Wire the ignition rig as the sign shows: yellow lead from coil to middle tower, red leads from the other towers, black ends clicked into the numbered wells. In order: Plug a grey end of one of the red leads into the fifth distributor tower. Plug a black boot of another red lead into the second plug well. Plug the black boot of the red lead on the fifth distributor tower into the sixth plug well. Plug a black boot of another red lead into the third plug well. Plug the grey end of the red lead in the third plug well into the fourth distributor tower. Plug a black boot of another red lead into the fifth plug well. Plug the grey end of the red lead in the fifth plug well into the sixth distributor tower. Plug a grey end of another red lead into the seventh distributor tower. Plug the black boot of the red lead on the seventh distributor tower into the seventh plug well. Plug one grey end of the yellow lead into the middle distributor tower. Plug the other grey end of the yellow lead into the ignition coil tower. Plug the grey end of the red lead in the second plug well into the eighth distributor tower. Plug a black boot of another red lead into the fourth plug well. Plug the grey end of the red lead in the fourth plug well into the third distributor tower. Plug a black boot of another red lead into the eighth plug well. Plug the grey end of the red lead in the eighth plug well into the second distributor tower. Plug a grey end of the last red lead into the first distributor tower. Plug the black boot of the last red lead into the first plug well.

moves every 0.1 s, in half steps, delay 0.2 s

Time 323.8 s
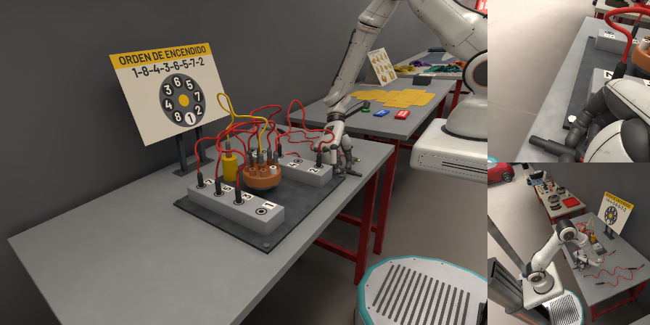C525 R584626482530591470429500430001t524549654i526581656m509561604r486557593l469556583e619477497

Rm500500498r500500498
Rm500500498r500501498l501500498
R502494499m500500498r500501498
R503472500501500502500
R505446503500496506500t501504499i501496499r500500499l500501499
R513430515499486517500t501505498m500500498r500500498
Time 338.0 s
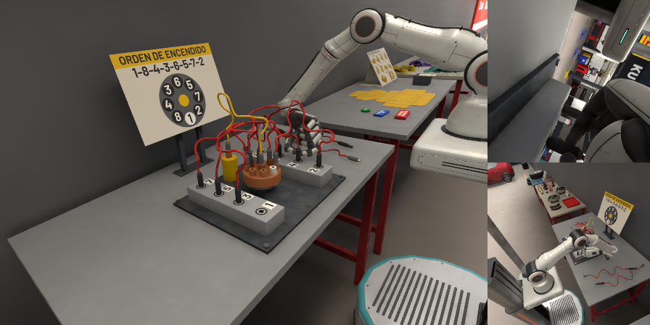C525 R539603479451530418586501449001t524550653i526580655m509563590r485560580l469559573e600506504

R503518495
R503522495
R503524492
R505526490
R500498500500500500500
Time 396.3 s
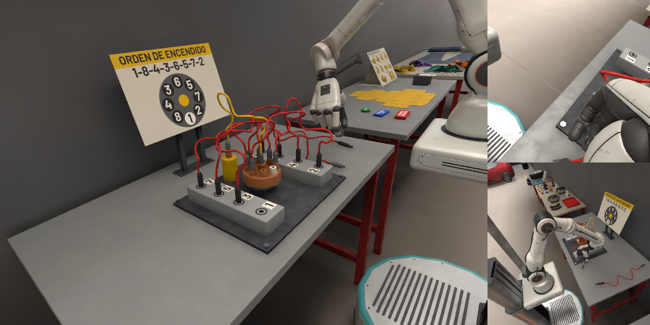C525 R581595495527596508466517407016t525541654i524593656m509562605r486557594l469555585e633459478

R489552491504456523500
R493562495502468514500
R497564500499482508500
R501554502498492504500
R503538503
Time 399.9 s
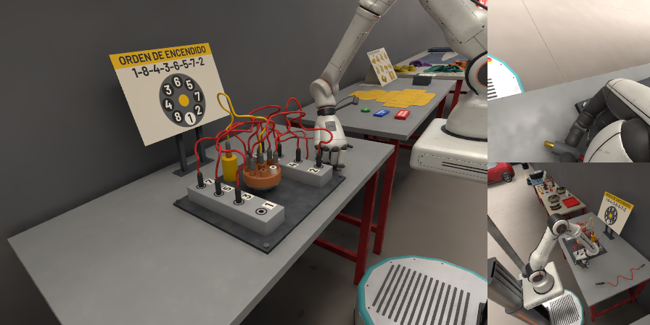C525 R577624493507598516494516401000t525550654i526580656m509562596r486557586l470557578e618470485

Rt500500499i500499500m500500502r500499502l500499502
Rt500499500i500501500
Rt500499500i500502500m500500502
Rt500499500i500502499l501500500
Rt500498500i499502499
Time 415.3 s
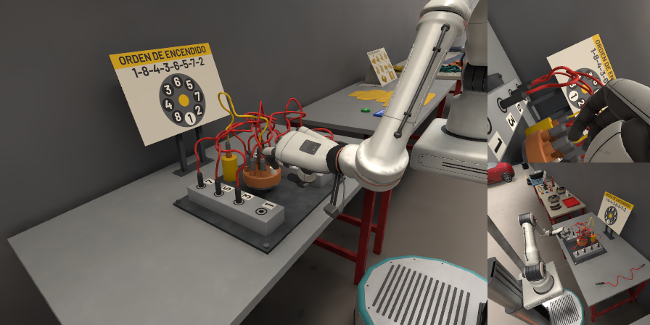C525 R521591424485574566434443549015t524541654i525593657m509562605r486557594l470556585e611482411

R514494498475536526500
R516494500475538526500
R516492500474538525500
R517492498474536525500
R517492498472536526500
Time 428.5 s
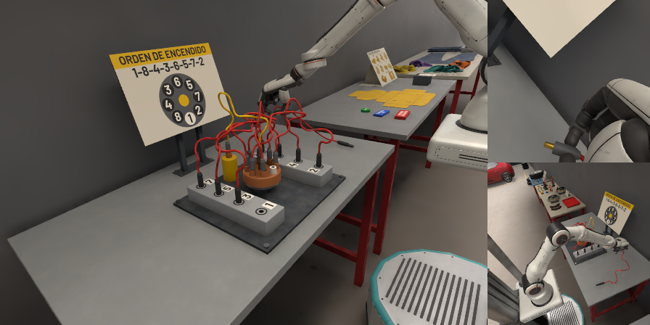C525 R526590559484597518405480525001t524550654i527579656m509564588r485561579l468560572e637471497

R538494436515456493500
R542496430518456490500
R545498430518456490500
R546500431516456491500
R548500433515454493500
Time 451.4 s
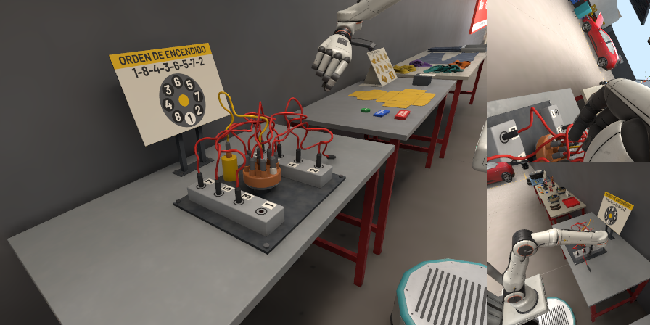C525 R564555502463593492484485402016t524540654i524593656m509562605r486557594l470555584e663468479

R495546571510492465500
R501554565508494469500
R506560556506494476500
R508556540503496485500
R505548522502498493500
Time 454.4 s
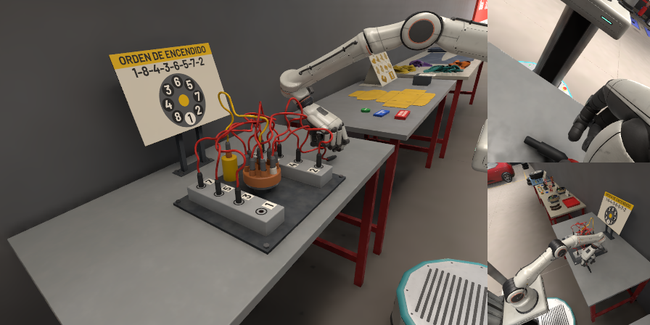C525 R573613506504600505578500437016t524540654i524593656m509562605r486557594l469555584e628510480

R503506497505500496500
R506520492514502488500
R507530489518502484500
R508532491521500485500
R508530493515500490500
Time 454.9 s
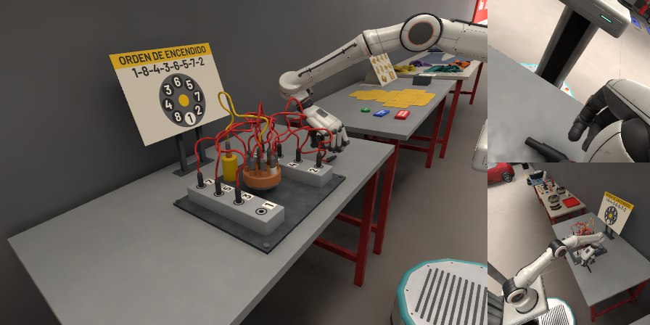C525 R574617505510599512577500436016t524540654i524593656m509562605r486557594l469555584e626515478

R507530499506500495500
R507522505
R507514505l501500501
R504506502
R503502500
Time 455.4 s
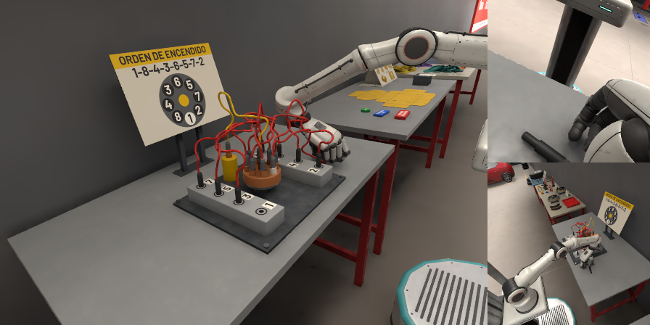C525 R575624505517596520577500436016t524540654i524593656m509562605r486557594l470555584e624521476

hold
hold
Rt500503500i500497500
Rt500505500i500495500
hold
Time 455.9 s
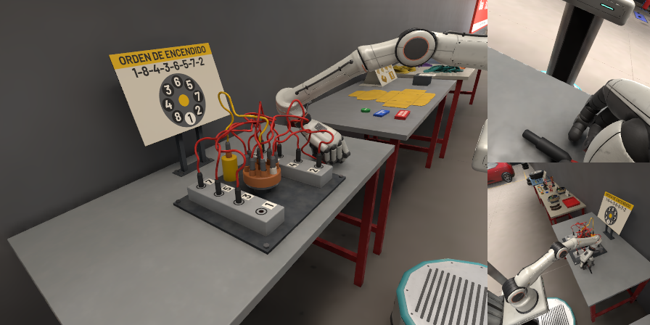C525 R575625506517597520577500436016t524540654i524593656m509562605r486557594l470555585e624521476

Rt500498500i501495500
Ri501495500
Ri501495500
Ri500495500
Ri500495500
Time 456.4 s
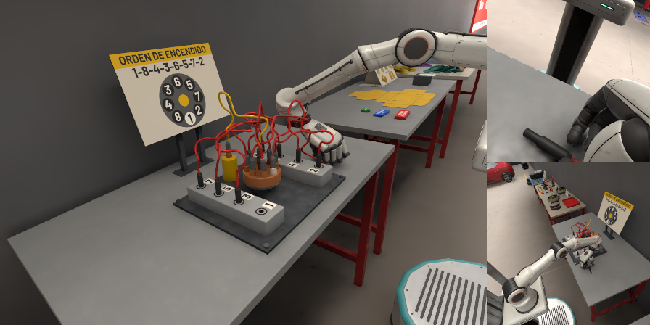C525 R575625506517597520577500436012t524541654i526586657m509562605r486557594l470555585e624521476

Ri500495500
Ri501495500
Ri501495500
Ri501494499
Ri500495499
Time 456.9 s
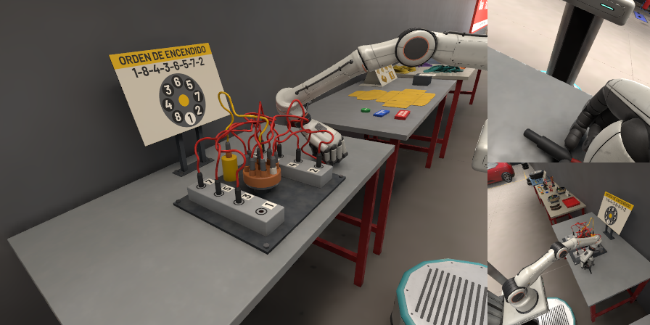C525 R575625506517597520577500436008t524541654i526578657m509562605r486557594l470555585e624521476

Ri500495499
Rt500505500i500499500
Rt501517495i502489493m500500498r500500498l500500497
Rt503528489i504480486m500499495r500500496l500500496
Rt504533484i506473480l501500496
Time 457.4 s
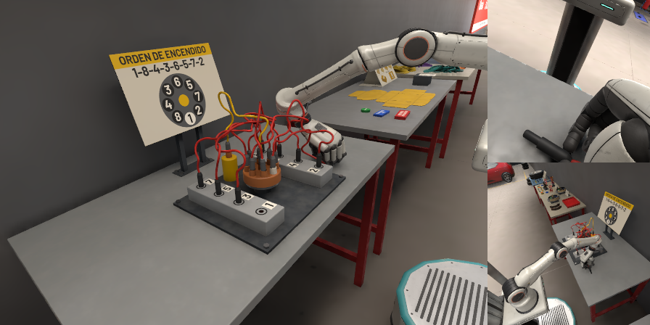C525 R575625505517597520577500436005t524542655i527574657m509562605r486557594l470555585e624521476

Rm500500495r500500496l501501496
Rt505532483i506472479m500500495r499500496l501501496
Rt506533483i507471478r499500496
Rm500500496r500501496l500501497
Rt506533482m500500496r500501496l500501497
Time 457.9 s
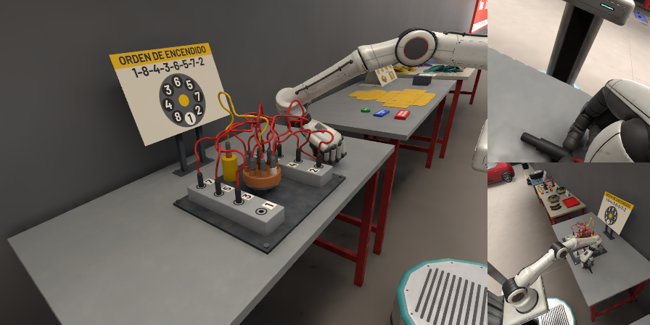C525 R575625506517597520577500436001t523545655i527574658m509562597r486557587l470556578e624521476

R503500500t506532483i507471478
Rt504523489i504483486m500500501r500500501l501499501
Rt502506497i500503495m500498505r500498504l500500504
Rt502495500i498517498m499500510r500499509l500499505
Rt502493501i498518499l500499504
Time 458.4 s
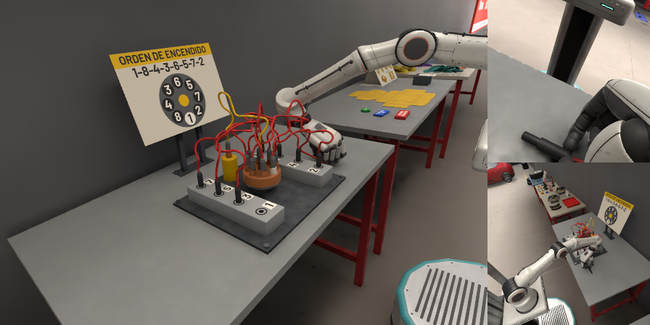C525 R575625506517597520577500436001t523546656i527575658m510561594r486557584l470557576e624521476

Rt501491501i498516501l500499504
Rt500497500i499505501m500501503r500501502l500499505
Rt500500499i500499501r500501502l501500505
Rl501500505
Rl501500503
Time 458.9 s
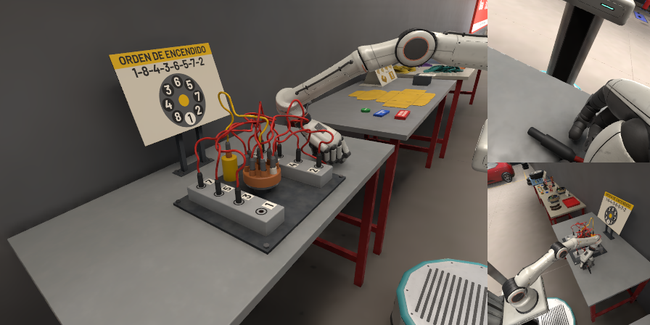C525 R575625506517597520577500436018t524539655i524595656m509562604r486557593l469555584e624521476

hold
R503496500l501500500
hold
Rl500500499
Rl500499498
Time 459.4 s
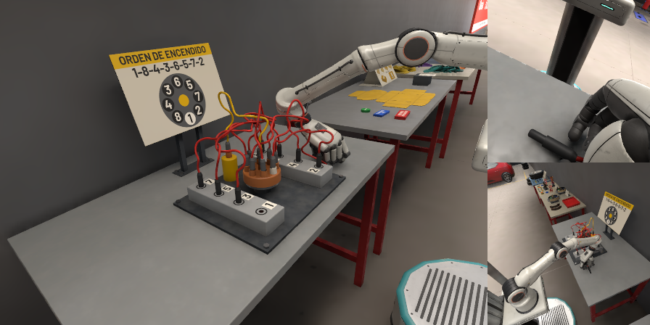C525 R575625506517597520577500436016t525541655i525593657m509562605r486557594l471556588e624521476

hold
Rl500500498
hold
Rl500500499
R504500502503506497500
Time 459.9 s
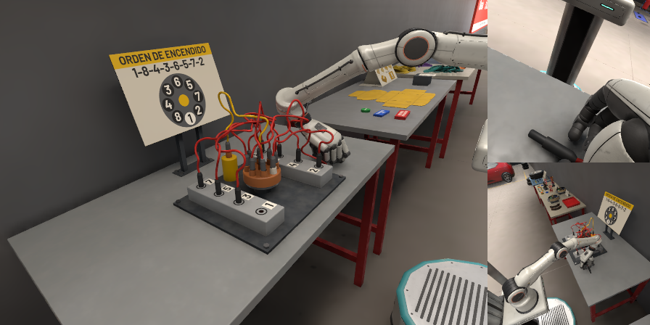C525 R575625506517597520577500436016t525541655i525593657m509562605r486557594l470555585e624521476

R504500505508514493500
R505504509511516491500l501500499
R505508509509516492500
R505508506506510495500l501501499
R505502503503504497500l500501500
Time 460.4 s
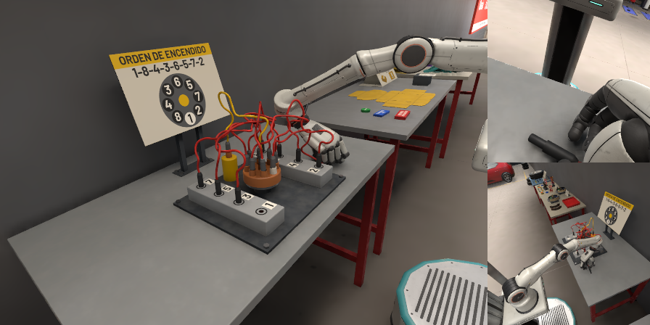C525 R576626507525594523569500428016t525541655i525593657m509562605r486557594l470555584e623528478

hold
hold
hold
R503500500
hold
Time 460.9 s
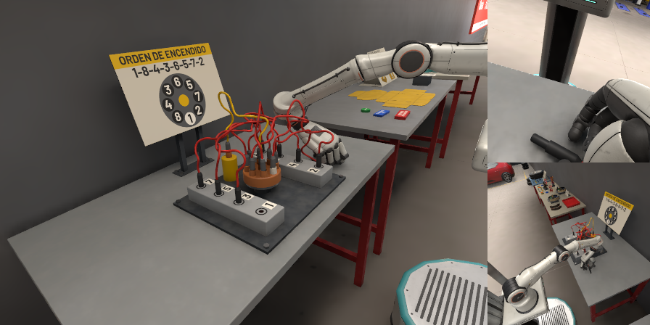C525 R576626508526593524568500427016t525540655i525593657m509562605r486557594l470556584e623530478

R503500500
R503500500l500500501
Rl500499501
R503500500
hold
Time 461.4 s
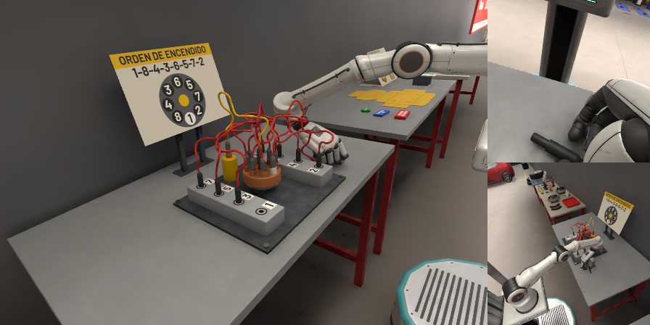C525 R576627508526593524568500427016t525540655i525593657m509562605r486557594l470556585e623530478

Rl501500500
hold
Rt500504500i500495500
hold
Rt499500500i500495500
R503500500i501495500
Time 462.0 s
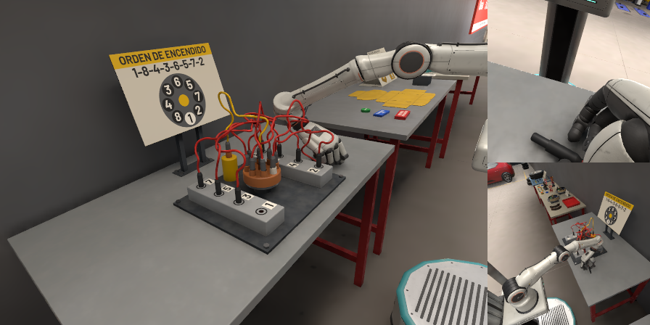C525 R576627508526594524568500427012t525543655i525589657m509562605r486557594l470555585e623530478

Ri501495500
Rt500498500i501495500
R503500500i500495500
Ri500495500
Ri500495500
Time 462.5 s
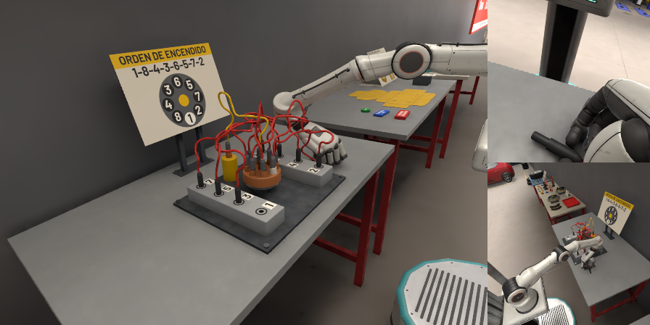C525 R576627508526593524568500427009t524542654i526582657m509562605r486557594l470555585e623531478

R503500500i501495500
Ri501495500
Rt500503501i500499500
Rt501513497i501492495m500500499r499500498l500500498
Rt502524492i503482489m500500496r499500496l500500496
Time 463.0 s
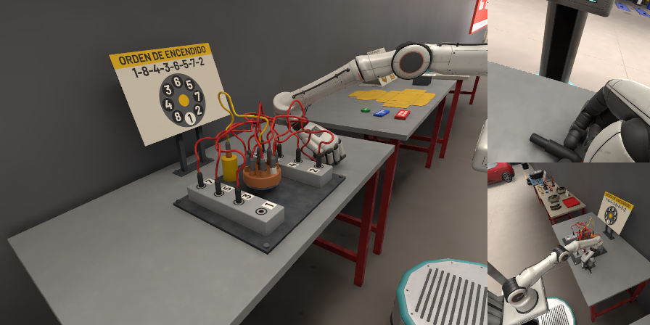C525 R576627507526593524568500427007t525541654i527577657m509562605r486557594l470555585e623531478

Rt503532485i506473481m500500495r500500496l501500496
Rm500500495r500500496l501501496
Rt504530485i505473481m500500496r500500496l501501496
Rm500500496r500500496
Ri506472481m500500496r500501496l500501497
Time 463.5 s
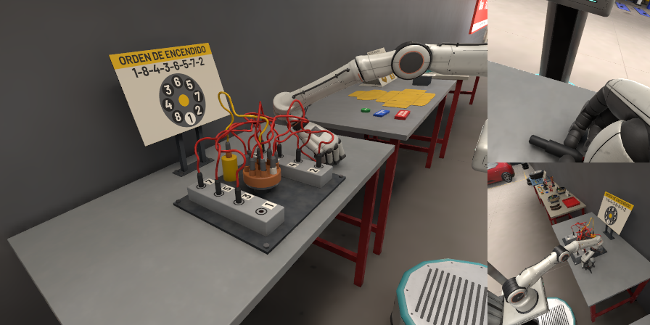C525 R576627508526593524568500427001t524547654i527577656m509562598r486557588l470556579e623531478

Rm500500496r500501496l500501497
R504502499m500500496r500501496l500501497
Rm500500496r500501496l500501497
hold
Rm500501497r499502498l500501498
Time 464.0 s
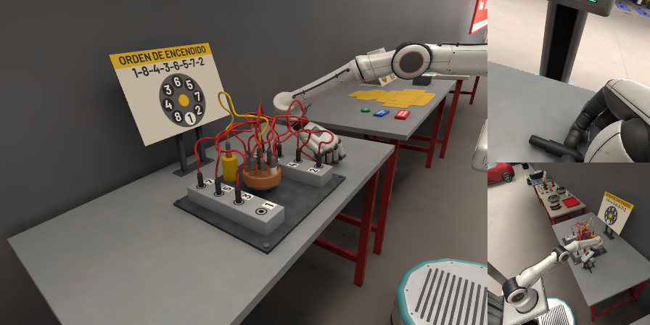C525 R576627508526593524568500427001t524547654i526577657m509562592r486558582l470558575e623530478

hold
R504500499
R504478499498502501500m500501499r500502499l500501499
R504448502497502503500
R508420506486510512500
R512408508474518522500
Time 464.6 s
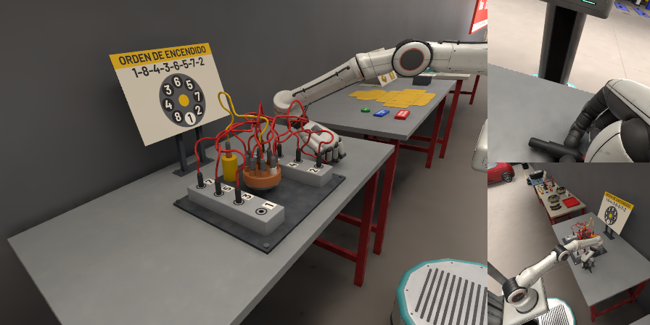C525 R576620507524595522567500426002t523547654i526577657m509564589r486561580l469560572e624525478

R515404511467524529500
R515404508466524531500
R515404505469524532500
R516402500471524533500
R513400494470524536500
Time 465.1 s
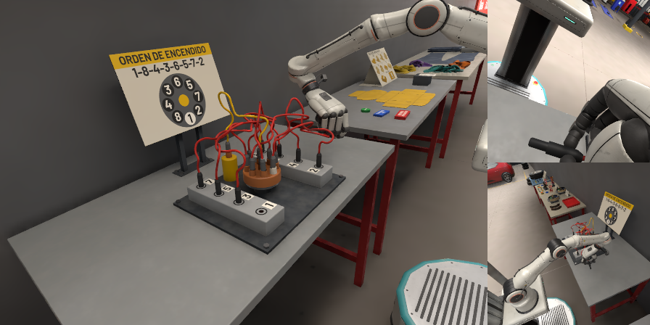C525 R578597508501600494553495415002t523547654i526577657m509564589r486561580l469560572e638497486

R512400487474524538500
R509404477476524539500
R505406466476522539500
R501414455476520539500
R496420443477520541500
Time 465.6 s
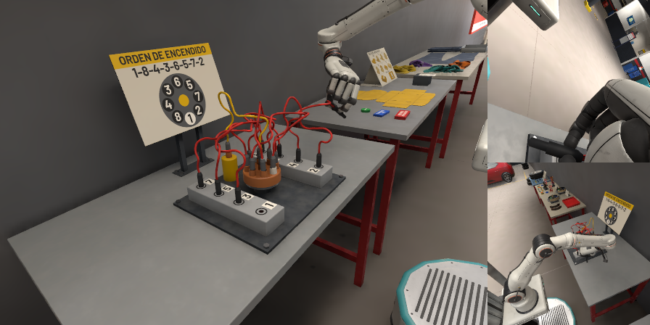C525 R578570502462590477535491407002t522547654i526577657m509564589r486561580l469560572e659473485

R493430430477522541500
R487440417477524541500
R480452406477524538500
R478462400477524538500
R474472396479526537500
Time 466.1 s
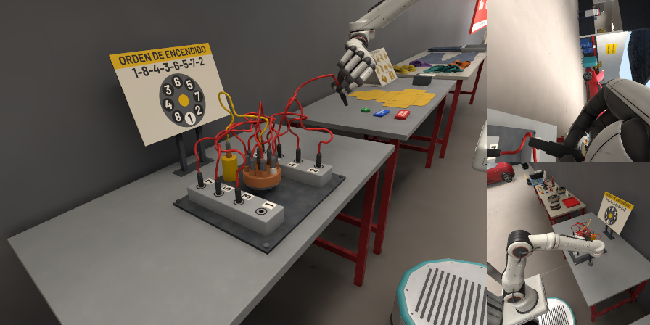C525 R572551482428564474519482404002t522547654i526577657m509564589r486561580l469560572e675458472

R471482393482526534500
R467490391486526530500
R463494392489528528500
R461500394494526524500
R457506395498524520500
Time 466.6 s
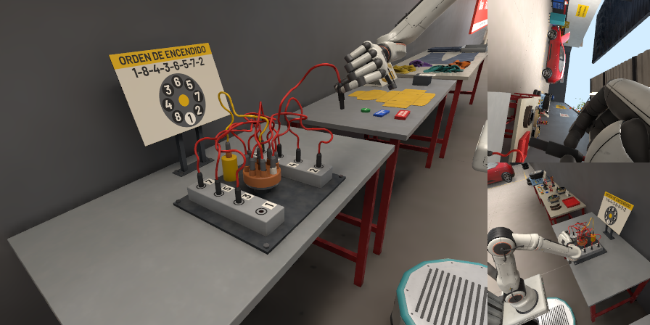C525 R562545453408537489501472404002t522547654i526577657m509564589r486561580l469560572e682453458

R451512397503524516500
R447520398508524512500
R442528408511524507500
R434534414513524502500
R428542422513526500500
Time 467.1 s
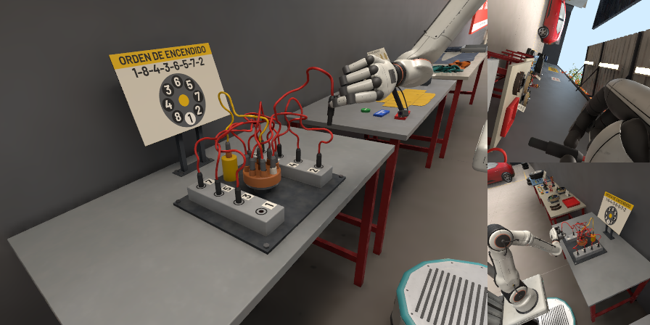C525 R545550425405525516478477405002t523547654i526577657m509564589r486561580l469560572e676454447

R422548430513528497500
R421554444512526492500
R417560455511526491500
R415566465509528489500
R416570472505526488500
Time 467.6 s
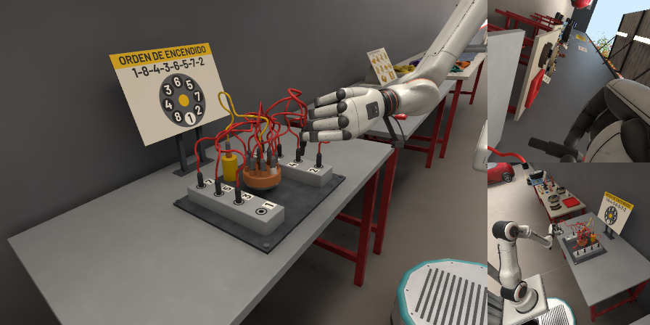C525 R525563411413526541455489412002t522547654i526577657m509564589r486561580l469560572e657464432

R421574481501524486500
R424576491500522487500
R439574497498514491500
R462566501499506496500
R480552507
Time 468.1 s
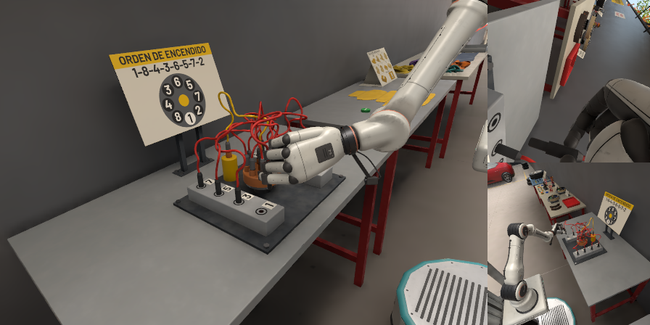C525 R504584408428535560435497424002t522547654i526577657m509564589r486561580l469560572e639483421

R490538506
R497522505
Rt505525488i505475484m500501499r499501498l500500499
Rt504521491i504479487m500501497r499501497l500501498
Rt504517493i503482490m500501497
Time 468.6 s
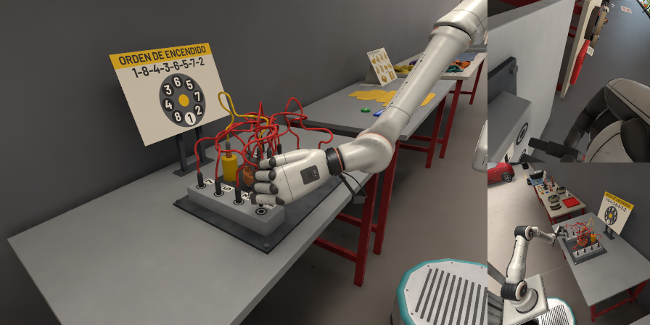C525 R500594410429535561435498424002t522547654i526577657m509564589r486561579l468560572e633491420

Rt504514494i503484491m500500499r500501499l501500500
Rm500500501r500500501
hold
Rm500499502l501499501
hold
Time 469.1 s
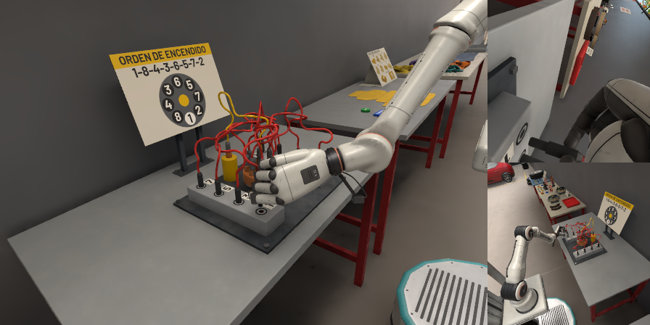C525 R500594410429535560435498424003t523547654i526577658m509565587r486562578l468560571e633490421

hold
R502498499498500501500
R503504497490500506500
R505510496484500509500
R503512500488500508500t503516494i504483490l501500501
R501508502t503519492i504480487r500500501
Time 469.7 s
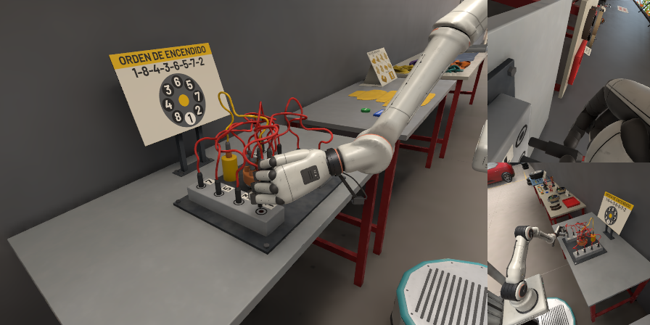C525 R501595409427537558435490425003t523547654i526577658m509564588r486562579l469560571e633492421

R501510502i504480488
R503508500t503515495i503484491r500500499
Rr500500499
Rt504517493i503481488
Rt504520491i502478486
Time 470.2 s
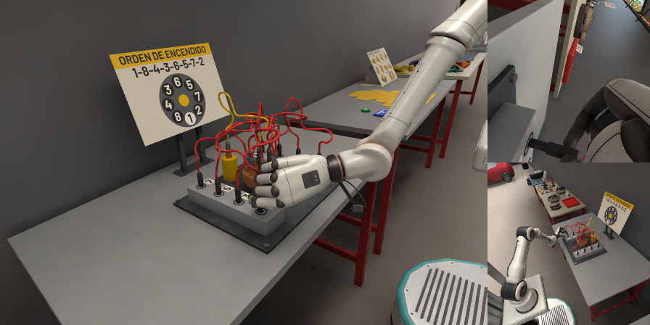C525 R500597409427536557435488425002t523547654i528578658m509564588r486561579l469560572e631494420

Rt505523489i504476483
Rt506526488i506474482
Rt506529485i506471479
R503496503
R501490502
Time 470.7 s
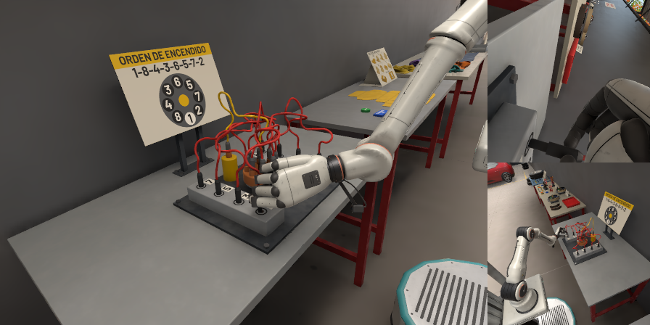C525 R500597409427537557435488425002t522548654i526577658m509564588r486561579l469560572e631494420

R501486502
R503486500t505525488i505474482m500501499l500500499
Rt505521491i505478486m500501497r499501497l500501498
Rt504517493i503482489m500501497
Rt504514495i503484491m500500499r499501499
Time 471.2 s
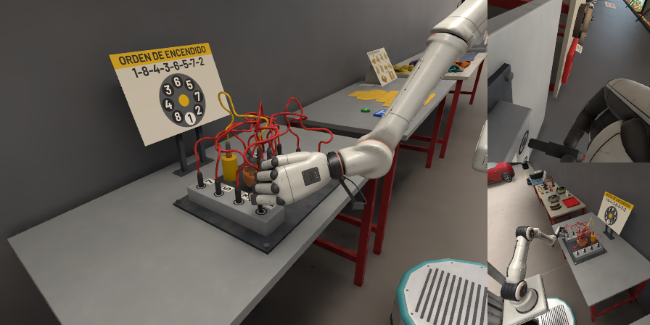C525 R500595409427537557435488425003t522547654i526577658m509565587r486561578l468560571e632492421

Rm500500502r500500501l501500501
hold
hold
R504496502498500504500
R504498502497500508500
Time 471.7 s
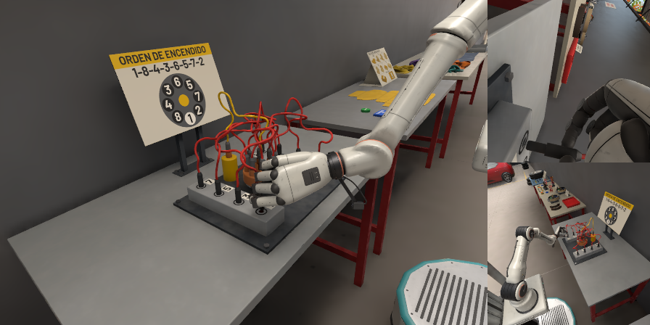C525 R500595409427537557435488425003t523547655i530577658m509565588r486562578l468560571e632492421

R504502502498500507500t504515494i500484490m500499501r500500501l501499501
R504506502t504516493i500483489
R503508500t505519491i502480487
R503508500t504517493i504483490r500500499
Rt504515494i503484491
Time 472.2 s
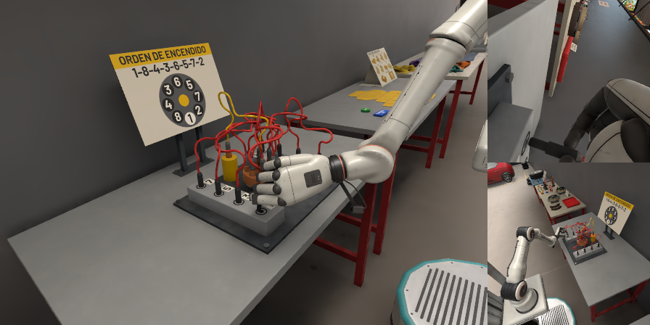C525 R501597409425535557436484425003t523547655i526577658m509564589r486562579l469560572e631494420

hold
R501502502t504518492i504482488
Rt504521491i504479486
Rt505524489i505476484
Rt505526487i505474482
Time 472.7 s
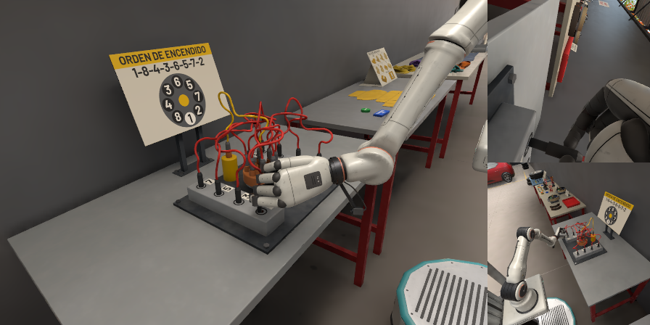C525 R501597409425534557436484425003t523547654i527577658m509564589r486561579l469559572e631495420

Rt505528486i505472480
Rt506530484i506471478
R505504503
hold
hold
R503504503
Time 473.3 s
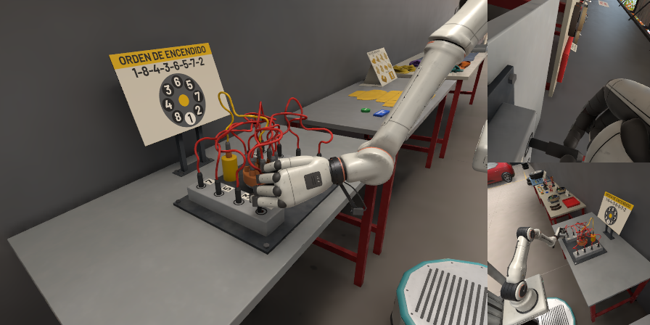C525 R501597409425534557436484425002t523548654i526577658m509564589r486561579l469559572e631495420

R503502503
R503496503
R503490503
R503484503t506528486i506472480
R503484500t505524489i505476484m500501499r499501499l500501499
R503490500t504520491i504479487m500501497r499501497l500501498
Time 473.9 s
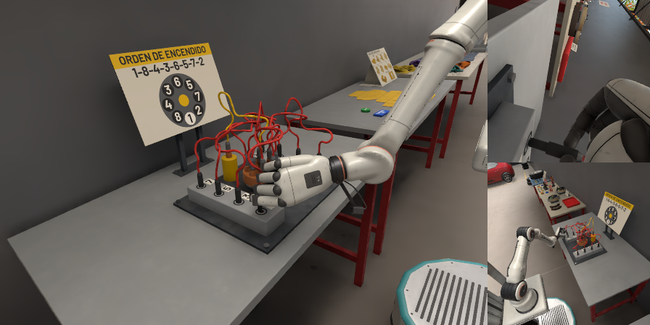C525 R501596409425535557436484425002t523547654i526577658m509564589r486561579l469559572e632493421

Rt504516494i503483490
Rt504514494i503484490m500500499r500500499l501500500
Rm500499502r500500501
hold
Rr500500501l501499502
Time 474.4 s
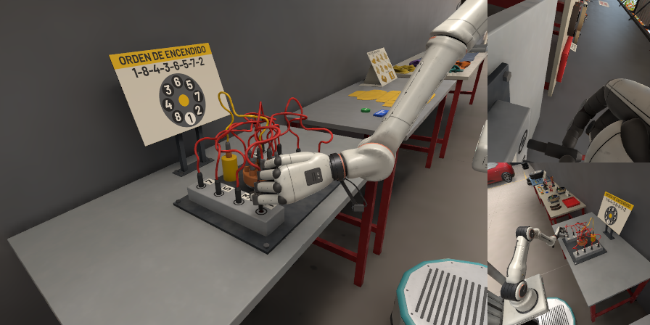C525 R501595409425535557436484425003t523547655i528577658m509564587r485562578l468560570e632493421

hold
R500498500502500499500
R499498498503500495500
R500500497503500495500
R502504499t504516493i502483489m500500501
R503508500t504515494i502484490
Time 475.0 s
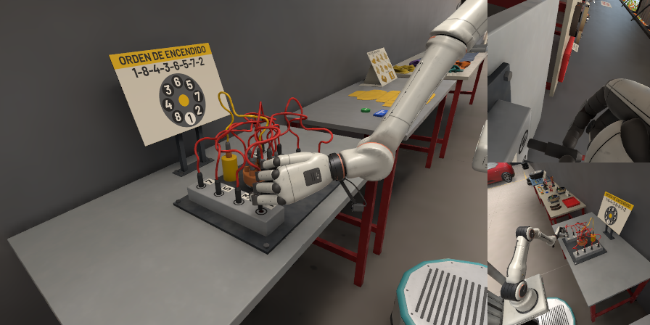C525 R500595409426535558435487425003t523547654i528577658m509564588r486562579l468560572e632493420

R501508502
R501506502t503517493
R503502500t503515494i503485491
Rt504518493i504482489
Rt504521491i504479487
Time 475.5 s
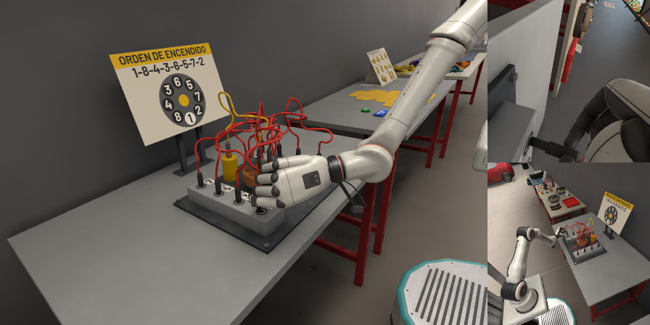C525 R500597409426535558435487425003t523547654i526577658m509564589r486562579l468560572e631494420

Rt504524489i505477484
R503498503t505528486i506473481
R503494503t506530484i506471478
R504488502
R503484500t505528485i506472480
